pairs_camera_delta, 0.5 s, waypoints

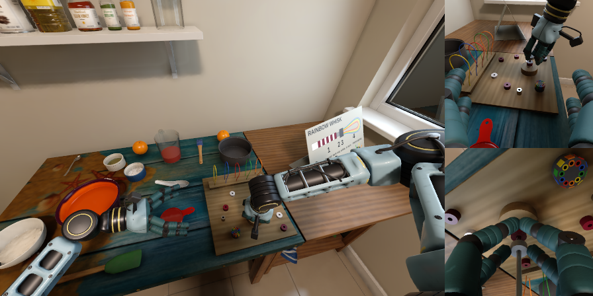R 118 232 580, 8 57 82, -96 -18 22, 0, tips 19 -6 131, 19 8 130, -19 17 131, -19 -17 131. L -128 178 489, 90 -3 44, 36 60 -71, 112, tips 19 66 131, 19 -66 131, -19 -66 131, -19 66 131. Base. Camera 1389, 0 -76 -65

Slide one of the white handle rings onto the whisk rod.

R: position x=+1 y=+11 z=+8 rotation rx=+0.1 ry=+0.0 rz=+0.1 thumb thumb_x=+0 thumb_y=+2 thumb_z=-1 index index_x=+0 index_y=-3 index_z=-2 middle middle_x=+0 middle_y=-6 middle_z=-2 ring ring_x=+0 ring_y=+6 ring_z=-2 | L: position x=+0 y=+0 z=+0 middle middle_x=+0 middle_y=+0 middle_z=+0 ring ring_x=+0 ring_y=+0 ring_z=+0 | base forward=+0 left=+0 turn_left=+0.0
